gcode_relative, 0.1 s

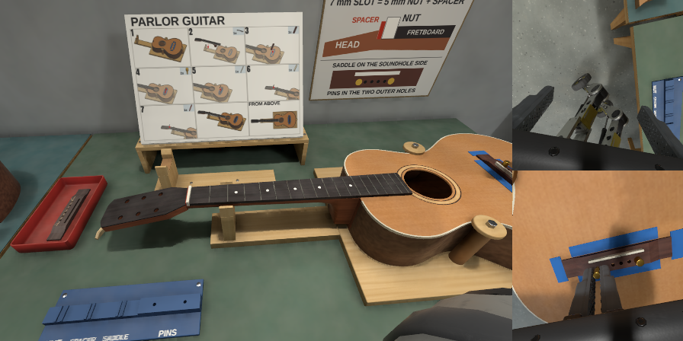R 149 -672 970, 1 5 -100, 90 -43 -1, 8. L 269 328 1033, 0 -1 -100, 65 -76 0, 110. Base. Head -30 41. Camera 113 -42 1281, 65 -38 -66, -50 -87 0

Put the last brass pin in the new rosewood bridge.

T1 G91 G1 X0.0 Y0.0 Z-2.8 A0.0 B0.0 C0.0 S0.5
